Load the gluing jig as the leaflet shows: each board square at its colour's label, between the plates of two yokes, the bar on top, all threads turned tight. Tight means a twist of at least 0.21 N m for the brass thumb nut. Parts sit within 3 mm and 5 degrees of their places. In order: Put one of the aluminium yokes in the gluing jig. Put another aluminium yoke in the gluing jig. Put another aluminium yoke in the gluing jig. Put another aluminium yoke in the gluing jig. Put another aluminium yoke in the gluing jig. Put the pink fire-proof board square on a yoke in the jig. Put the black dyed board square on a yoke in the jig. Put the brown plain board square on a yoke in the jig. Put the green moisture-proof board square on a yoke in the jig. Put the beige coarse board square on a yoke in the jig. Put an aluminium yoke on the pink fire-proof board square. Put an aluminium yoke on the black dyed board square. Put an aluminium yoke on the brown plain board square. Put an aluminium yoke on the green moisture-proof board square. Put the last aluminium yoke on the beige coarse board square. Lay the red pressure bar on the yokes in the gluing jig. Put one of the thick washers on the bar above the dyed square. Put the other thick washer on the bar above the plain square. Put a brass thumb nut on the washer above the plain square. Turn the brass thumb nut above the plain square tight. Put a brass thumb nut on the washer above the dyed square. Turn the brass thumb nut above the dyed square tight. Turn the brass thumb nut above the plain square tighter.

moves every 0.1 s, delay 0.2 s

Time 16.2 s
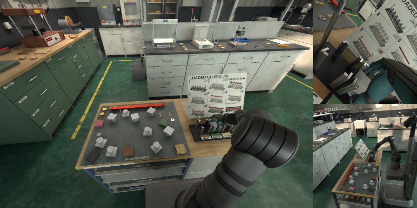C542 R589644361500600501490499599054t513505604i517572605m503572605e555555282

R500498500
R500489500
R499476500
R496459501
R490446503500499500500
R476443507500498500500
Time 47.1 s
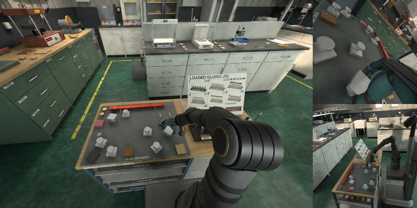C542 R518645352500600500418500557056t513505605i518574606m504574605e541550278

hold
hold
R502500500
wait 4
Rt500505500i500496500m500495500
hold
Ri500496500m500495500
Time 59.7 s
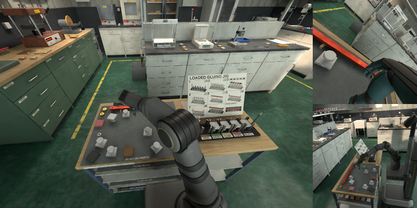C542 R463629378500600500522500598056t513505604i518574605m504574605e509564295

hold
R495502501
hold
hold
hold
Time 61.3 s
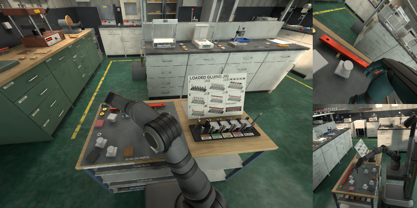C542 R452632378500600500522500597056t513505604i518574605m504574605e504569297

B510531501
B513541501
B512541501
B509531500
B504515500
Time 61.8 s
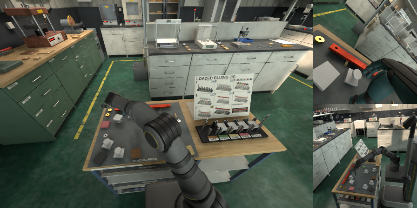C541 R448633382500600500524500597056t513505604i518574605m504574605e500569301

hold
hold
hold
hold
hold
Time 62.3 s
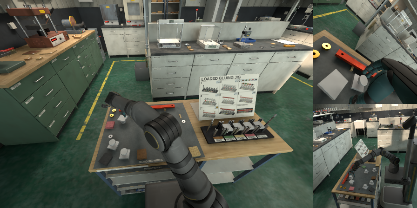C542 R453634379500600500522500597056t513505604i518574605m504574605e505571299

R500500500
R495501500
R488503499
R480509499
R475515498
R477517499
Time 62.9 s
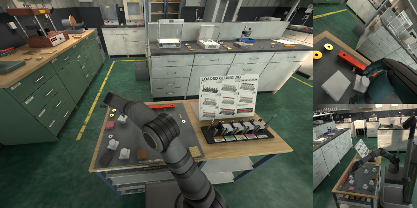C542 R450635379500600500522500597056t513505604i518574605m504574605e503573299

R483515499
R491510500
R496505500
R499501500
hold
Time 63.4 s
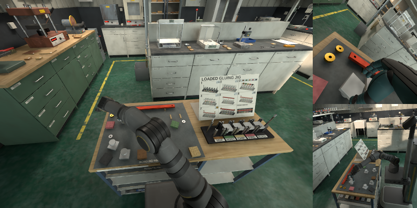C542 R444640378500600500522500597056t513505604i518574605m504574605e498579301

hold
R501507500
R501514500
R501519500
R501518500
R501512500
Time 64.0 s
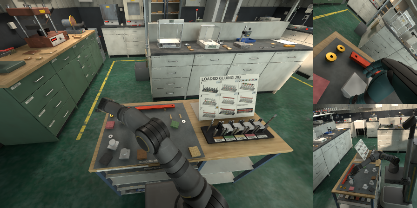C542 R443643378500600500522500597056t513505604i518574605m504574605e498580301

R501506500
hold
hold
Rt500504500i500497500m500497500
Rt500506500i500495500m500495500
Ri500495500m500495500
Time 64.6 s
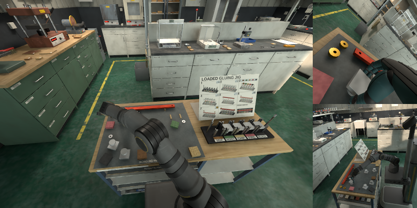C542 R443647378500600500522500597053t513506604i518572605m504572605e497581301

Rt500505500i500495500m500495500
Rt499500500i500499500m500498500
Rt500506500i500497500
Rt501513499i500493499m500497499
Rt501518498i500490499m500495499
R502498500
R506490500t501518498i499489499m500493499
R513481500
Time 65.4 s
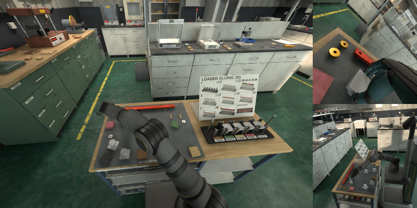C542 R443647378500600500522500597045t513510605i518568605m504569605e497581301

R528471500
R543466501500499500500t501517497
R556464503500498500500
R563465505500497500500
R566467507500497500500
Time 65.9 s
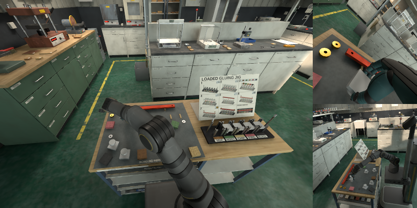C542 R453638378500600500522500598045t513511605i517568605m503568605e506570298

R566468508500496500500
R567470508499496500500
R567471508499496499500
R568472507499496499500
R568472506500496500500
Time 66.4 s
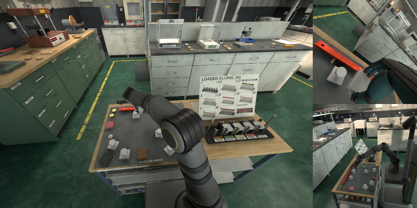C542 R479625381499600500516500599045t513511605i517568605m503568605e521558291

R569473504500496500500
R569474501500496500500
R569476498500495500500
R569477495500495500500
R570479491500495500500
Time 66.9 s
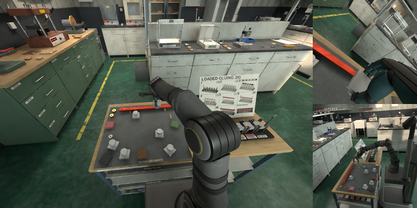C542 R507615383500600500511500599045t513511605i517568605m503568605e532553282

R569480488500495499500
R569482484499495499500
R568483481499495499500
R568486477500495500500
R568489475500495500500
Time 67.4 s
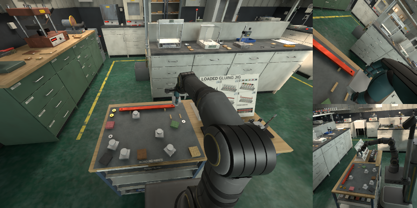C542 R535606379500600500503500600045t513511605i517568605m503568605e537551274

R567493473500496500500
R567496472499496500500
R566502471500496500500
R566508471500496499500
R564517473500496499500
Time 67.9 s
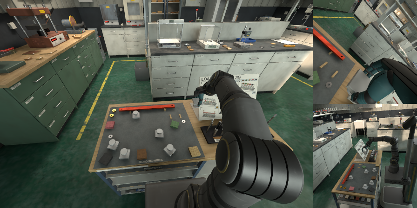C542 R562603368499600500497500600045t513511605i517568605m503568605e540550269

R560527476499496499500
R552540482499496500500
R542551487
R528557492
R516556495500499499500
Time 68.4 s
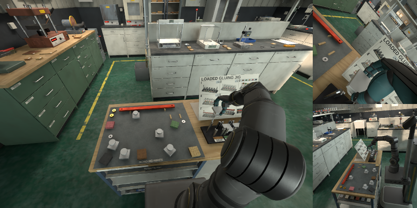C542 R587613358500600500492500600045t513511605i517568605m503568605e544551274

R507548498t500517498i501489499
R502538499
R500524500
hold
hold
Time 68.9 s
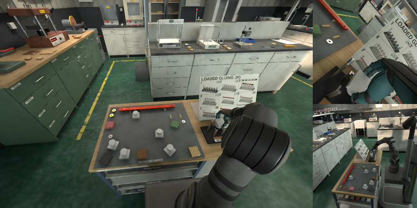C542 R593633356500600500490500600045t512511605i518568605m504568605e548553281

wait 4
R500500501
hold
hold
hold
R499502501500501501500
R499504501t502518497i499489499
R499505501
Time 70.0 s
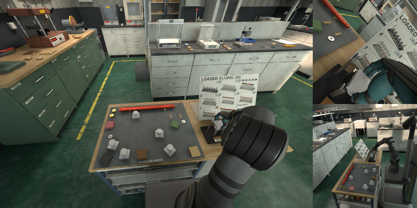C542 R593635356500600500490500600045t512510605i518568605m504568605e548554281

R500505501
R500504500
R500504500
R500504500
hold
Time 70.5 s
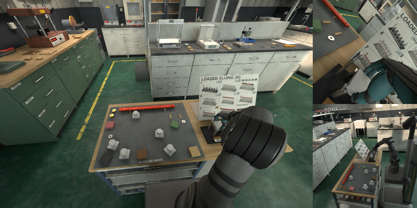C542 R592637357500600500491500600045t513510605i518568606m504568605e549554282

hold
R500501501
hold
hold
R500508501500500499500
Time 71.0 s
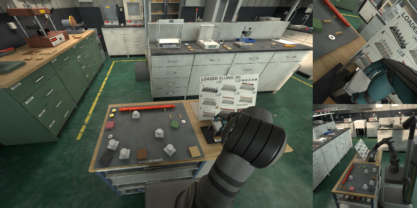C542 R592638357499600500491500600045t513510605i518568606m504568605e549554283

R500516501
R500521500500500498500
R500520500
R499513500
hold
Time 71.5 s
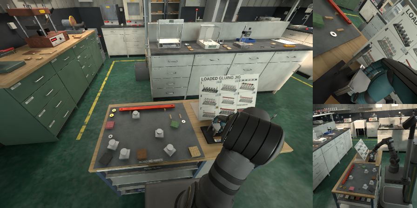C542 R592644357501600500491500600045t513510605i518568606m504568605e550555285

hold
R500501501
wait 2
Rt501509499i500495499m500497499
Rt500501500i500500501m500500501
Rt500499500i500501500m500501500
Rt500499500i500502500m500502500
Rt500498500i500502500m500502500
Rt500498500i500503500m500503500
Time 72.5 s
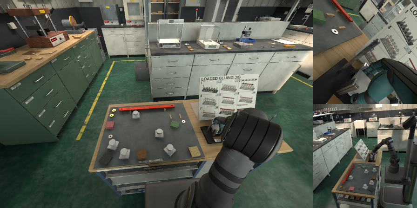C542 R592645357501600500491500600049t512508605i518570606m504570606e550555285

Rt500496500i500504500m500504500
Rt500497500
Rt500498500
hold
R500494500
R500484500
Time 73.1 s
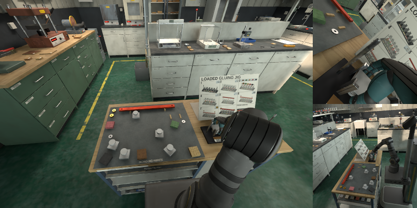C542 R592645357501600500491500600056t512504605i518574606m503574606e550555285

R499468500t500501500
R495453501
R486444503
R473443506
R459450509
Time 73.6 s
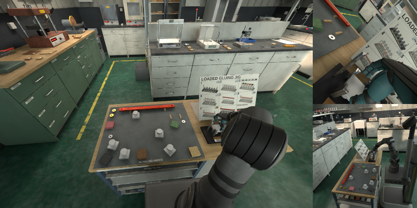C542 R591632357502600500491500600056t512505605i518574606m503574606e547553279

R448460513
R440470517
R436479520
R434486522500501500500
R433491523
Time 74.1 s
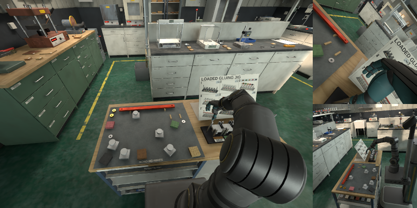C542 R568615363502600500491500600056t512505605i518574606m503574606e541550269

R432495523
R432498523
R432501521500500501500
R432502520
R431504518
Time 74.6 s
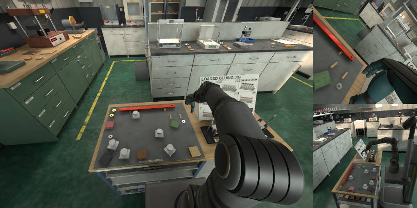C542 R543614371502600500492501600056t512505605i518574606m503574606e538550270

R431505516501501501500
R430507513
R430508510
R430510507
R430511504500501501500
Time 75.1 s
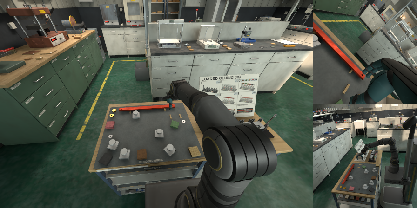C542 R514616377502600500493500600056t512505605i518574606m503574606e535551277

R431512501
R431513498
R431514495
R431514493
R431515491
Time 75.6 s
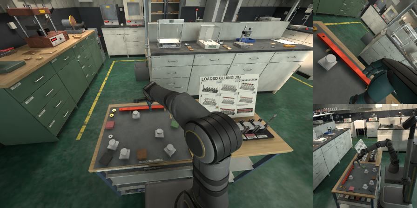C542 R486621377501600500494500600056t512505605i518574606m503574606e527555286

R432515490500500501500
R433517489
R433517489
R433518489
R433519489501501501500
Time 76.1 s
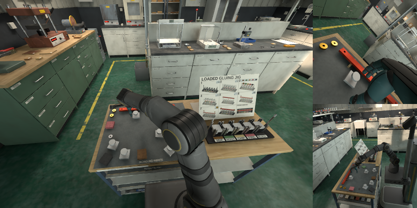C542 R457628373501600499494501600056t512505605i518574606m503574606e514562293

R435521490
R437522492
R445522495
R457520497
R472516499
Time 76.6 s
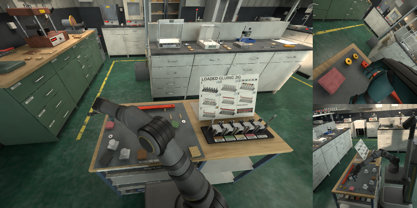C542 R431636370500600500495500600056t512505605i518574606m503574606e497577298

hold
hold
R500500500
hold
hold
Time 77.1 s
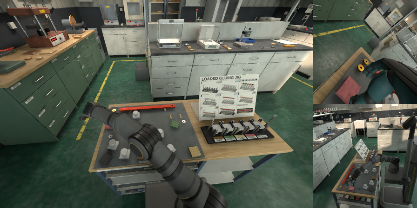C542 R423641369500600500495500600056t512505605i518574606m503574606e492584299

hold
hold
hold
R501498500
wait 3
R501510501
R501520501
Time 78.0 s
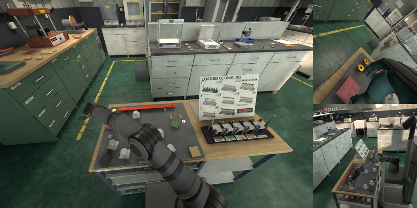C542 R423640369500600500495500600056t512505605i518574606m503574606e492584299

R501529500
R501529500
R501526500
R501520500
R501513500
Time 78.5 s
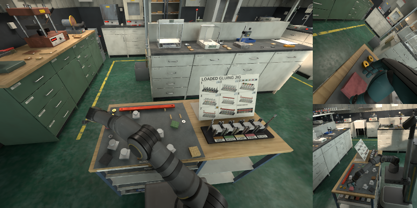C542 R424650369500600500495500600056t512505605i518574606m503574606e491586299

hold
hold
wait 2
Rt500505500i500497500m500495500
hold
Ri500497500m500495500
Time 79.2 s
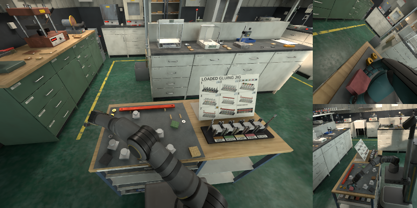C542 R424653369500600500495500600056t512505605i518574606m503574606e491587300

Rt500504500i500496500m500495500
Rt500499500m500499500
Ri500496500
Rt500502500i500500499m500499500
Rt501509499i500497499m500497499
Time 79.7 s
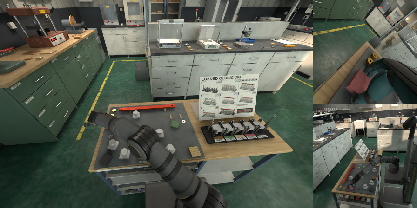C542 R424653369500600500495500600048t513508605i518569606m504569606e491587300

Rt501514499i500495500m500495499
Rt501515499i499492500m500494499
R503495500t500515498i499491499m500493498
R509488500m500493499
R522481500i500491499
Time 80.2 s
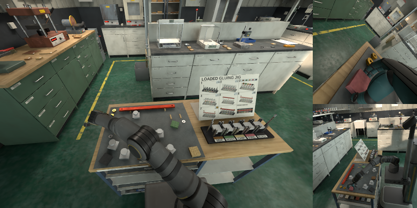C542 R424653369500600500495500600045t513510605i518568606m503568605e491587299

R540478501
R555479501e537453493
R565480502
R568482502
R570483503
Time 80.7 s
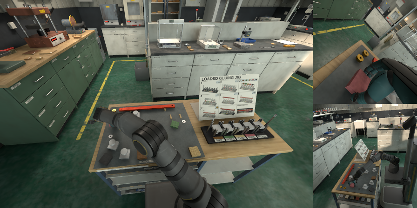C542 R436646369500600501495499600045t513510604i518568605m503568605e502572297

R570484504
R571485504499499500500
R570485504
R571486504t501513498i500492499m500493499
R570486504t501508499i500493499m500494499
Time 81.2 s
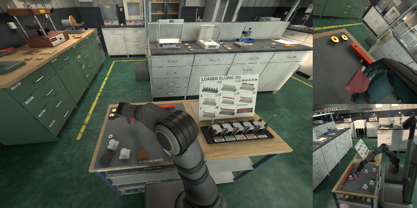C542 R465640371499600501494499600031t513519603i518562605m503564605e518559290

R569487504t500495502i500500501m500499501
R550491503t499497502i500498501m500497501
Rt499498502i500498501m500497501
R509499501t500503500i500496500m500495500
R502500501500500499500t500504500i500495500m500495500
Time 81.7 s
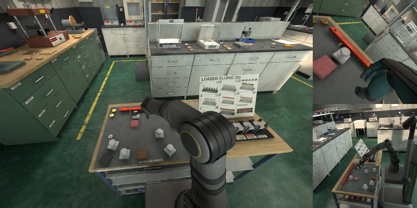C542 R490635372499600500494500600022t513523604i518557605m503558605e528554284

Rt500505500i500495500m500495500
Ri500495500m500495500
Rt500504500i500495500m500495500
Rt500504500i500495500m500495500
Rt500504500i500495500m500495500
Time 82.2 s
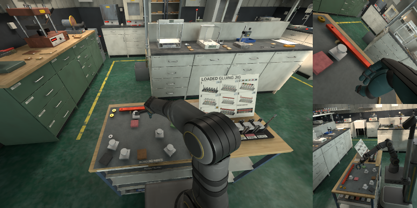C542 R491635372500600500494500600009t513528604i518550605m503551605e528554284

Rt500504500i500494500m500495500
R499499500t500496500i500502500m500504500
R491496500t500490500i500513500m500511500
R480495500t500484500i500517500m500515500
R464497501500499500500t500482500i500519500m500516500
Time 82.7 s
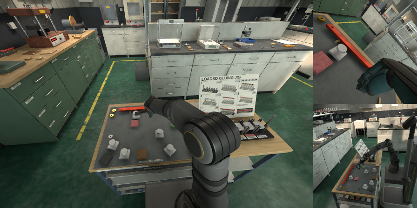C542 R491635372500600500494500600003t513531605i518545606m503547605e528554284

R451503501500498500500t500481500i500519500m500516500
R443509501m500514500
R444514500500498500500
R455516500
R469516500
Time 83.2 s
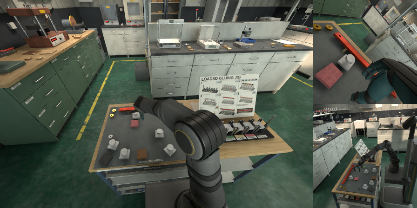C542 R474636373500600500492500600051t513507605i518572606m503571606e521558289

R484511500
R493506500
hold
hold
hold
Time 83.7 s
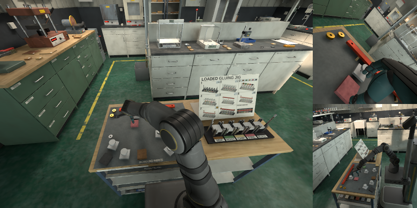C542 R464641372500600500491500600055t513505605i518573606m503573605e516561293

R500509500
R500519500500500501500
R500528500
R500529500
R501526500
R501521500
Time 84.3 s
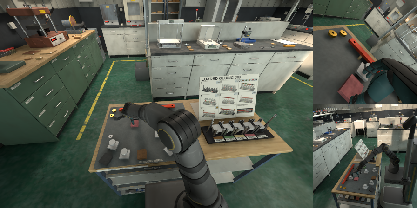C542 R464647372500600500491500600055t513505605i518573606m503573605e514563294

R501513500
hold
hold
hold
Rt500503500m500497500
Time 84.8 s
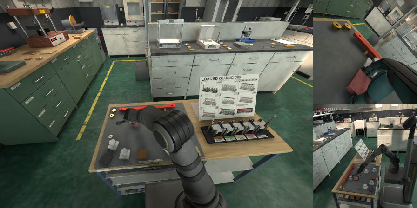C542 R464654372500600500491500600055t513505605i518573606m503573605e511565295

Rt500505500i500498500m500495500
Rt500505500m500495500
Rt500505500i500497500m500495500
Rt500499500m500499500
Ri500497500
Ri500497500
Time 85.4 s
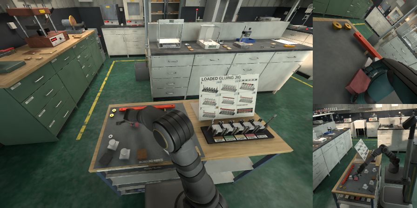C542 R464654372500600500491500600048t513509605i518571606m503569606e511565295

Ri500497500
Ri500496500
Rt500502500i500499500m500499500
Rt500508499i500496499m500497499
Rt501514499i500494499m500496499
R501498500t501515499i500492499m500495499
R505490500t501515499i500490499m500494499
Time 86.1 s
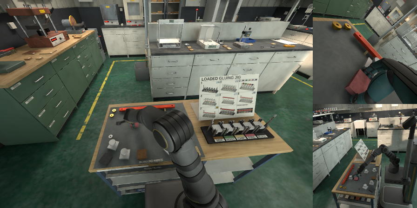C542 R464654372500600500491500600046t513509604i518568605m503568605e511565295

R512481500
R529475501
R546474501
R560477502
R567480502
